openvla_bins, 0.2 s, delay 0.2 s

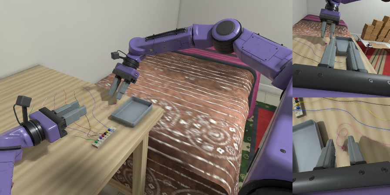R -125 -12 820, -45 89 -4, -78 -37 51, 30. L -204 33 613, 62 -40 68, 79 37 -50, 26. Camera 486, 5 -84 -54

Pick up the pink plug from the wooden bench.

128 132 132 122 124 131 69 128 128 128 128 128 128 70
